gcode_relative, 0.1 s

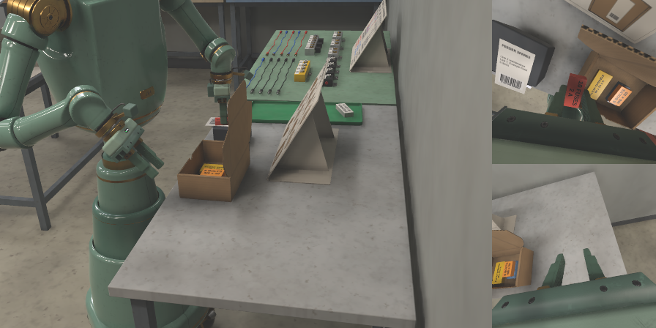R 406 -291 226, 62 28 -74, 39 -92 -2, 36. L 275 195 149, 0 -1 -100, 53 -85 1, 29. Base. Camera 1200 -1146 805, -48 75 -45, 85 52 -4

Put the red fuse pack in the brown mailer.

T2 G91 G1 X8.8 Y-27.5 Z-3.6 A-0.1 B0.3 C-2.4 S15.2
